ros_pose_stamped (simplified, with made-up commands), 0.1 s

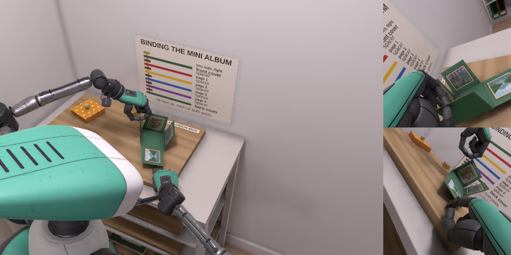R 411 163 13, 17 30 -94, 46 82 35, 0, tips 32 78 94, 29 110 121, 6 40 64, -10 38 59, -22 38 54. L 491 383 133, 10 -6 -99, -86 49 -11, 0, tips 18 -37 106, 19 -50 108, 6 -45 63, -10 -43 56, -22 -42 51. Base. Camera 15 -431 925, 50 56 -66, 76 -65 2
right_pose: {position: {x: 0.4110, y: 0.1634, z: 0.0128}, orientation: {x: 0.249, y: 0.952, z: 0.170, w: 0.044}}
right_gripper: {position: 0.0000}
right_thumb: {thumb_x: 0.0324, thumb_y: 0.0781, thumb_z: 0.0943}
right_index: {index_x: 0.0287, index_y: 0.1096, index_z: 0.1211}
right_middle: {middle_x: 0.0057, middle_y: 0.0404, middle_z: 0.0641}
right_ring: {ring_x: -0.0101, ring_y: 0.0375, ring_z: 0.0585}
right_little: {little_x: -0.0223, little_y: 0.0377, little_z: 0.0544}
left_pose: {position: {x: 0.4913, y: 0.3829, z: 0.1334}, orientation: {x: -0.501, y: 0.864, z: -0.049, w: 0.027}}
left_gripper: {position: 0.0000}
left_thumb: {thumb_x: 0.0175, thumb_y: -0.0371, thumb_z: 0.1060}
left_index: {index_x: 0.0194, index_y: -0.0495, index_z: 0.1078}
left_middle: {middle_x: 0.0065, middle_y: -0.0454, middle_z: 0.0625}
left_ring: {ring_x: -0.0100, ring_y: -0.0430, ring_z: 0.0557}
left_little: {little_x: -0.0219, little_y: -0.0416, little_z: 0.0506}
base: {forward: 0.0000, left: 0.0000, turn_left: 0.000}

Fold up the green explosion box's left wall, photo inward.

right_pose: {position: {x: 0.4141, y: 0.1694, z: 0.0125}, orientation: {x: 0.249, y: 0.951, z: 0.176, w: 0.046}}
right_thumb: {thumb_x: 0.0323, thumb_y: 0.0782, thumb_z: 0.0941}
right_index: {index_x: 0.0288, index_y: 0.1090, index_z: 0.1215}
right_middle: {middle_x: 0.0057, middle_y: 0.0404, middle_z: 0.0640}
right_ring: {ring_x: -0.0101, ring_y: 0.0376, ring_z: 0.0585}
right_little: {little_x: -0.0221, little_y: 0.0377, little_z: 0.0543}
left_pose: {position: {x: 0.4914, y: 0.3831, z: 0.1332}, orientation: {x: -0.501, y: 0.864, z: -0.050, w: 0.026}}
left_gripper: {position: 0.0004}
left_thumb: {thumb_x: 0.0188, thumb_y: -0.0462, thumb_z: 0.1017}
left_index: {index_x: 0.0214, index_y: -0.0410, index_z: 0.1023}
left_middle: {middle_x: 0.0065, middle_y: -0.0454, middle_z: 0.0624}
left_ring: {ring_x: -0.0101, ring_y: -0.0432, ring_z: 0.0556}
left_little: {little_x: -0.0215, little_y: -0.0416, little_z: 0.0505}
